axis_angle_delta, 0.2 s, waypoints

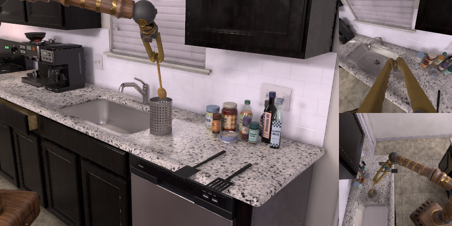R 725 427 417, 4 76 -65, 100 -5 1, 11. Camera 981 -1225 684, -11 94 -31, 99 12 1

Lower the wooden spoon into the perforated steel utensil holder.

position: 0.1 0.3 -4.6; rotation: -0.99 0.15 0.00 1.0; gripper: 0.5
